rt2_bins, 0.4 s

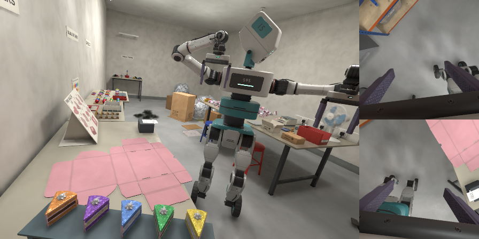R 329 -200 1178, 0 0 -100, 0 -100 0, 128. L 430 399 1067, 0 0 -100, 0 -100 0, 128. Base. Camera 1337 -130 1236, -93 -22 -29, -27 95 13

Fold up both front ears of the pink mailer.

0 128 128 128 128 128 128 0 128 128 128 128 128 128 0 217 117 78
